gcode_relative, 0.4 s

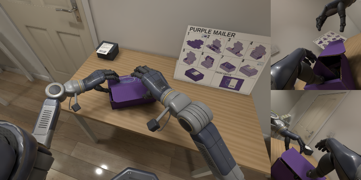R 434 70 989, 46 49 -74, 51 54 67, 80, tips 15 0 124, 21 95 126, 4 94 125, -13 95 122, -27 95 107. L 485 205 900, 46 -53 -71, -49 52 -70, 55, tips 16 -10 127, 21 -79 126, 4 -80 125, -13 -76 122, -28 -77 109. Base. Head 12 52. Camera 105 16 1385, 60 13 -79, 21 -98 0

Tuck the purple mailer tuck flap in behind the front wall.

T1 G91 G1 X-0.3 Y-0.6 Z0.2 A0.0 B0.0 C0.0 S80.2
T2 G91 G1 X-0.5 Y0.0 Z0.1 A0.0 B0.0 C0.0 S95.9
T2 M100 (thumb) -0.5 20.2 -6.5
T2 M100 (index) 0.0 -10.1 0.0
T2 M100 (middle) 0.0 -7.8 0.0
T2 M100 (ring) 0.0 -13.7 -0.2
T2 M100 (little) 0.4 -11.4 -1.8
